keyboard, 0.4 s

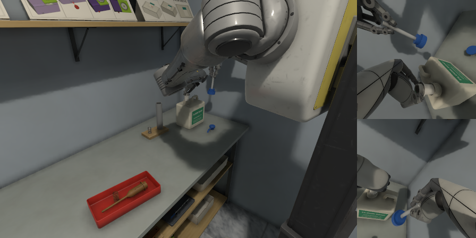R 221 285 1212, -4 100 5, -47 -7 88, 3, tips 16 38 134, 26 58 136, 6 57 136, -11 46 60. L 55 390 1183, -40 86 32, -62 0 -78, 13, tips 15 -30 134, 17 -70 135, 7 -48 68, -11 -47 60. Base. Camera 629, 0 44 90, 100 0 0

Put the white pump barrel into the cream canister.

R> x3 thumb 0 1 0 L> f28 x13 thumb 0 3 1 index -1 -2 1
